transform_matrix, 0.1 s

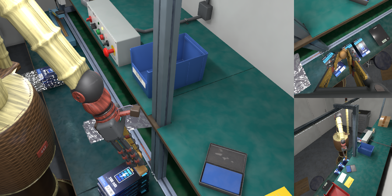R 568 0 330, 43 1 -90, 25 -96 11, 27. Camera 750 -435 1044, -23 67 -71, 95 32 0
matrix: 0.868 0.247 0.432 0.568 0.271 -0.963 0.007 0.000 0.417 0.111 -0.902 0.330; gripper: 0.027

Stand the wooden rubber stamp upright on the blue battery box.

matrix: 0.864 0.260 0.431 0.538 0.282 -0.959 0.012 0.014 0.416 0.111 -0.902 0.284; gripper: 0.015
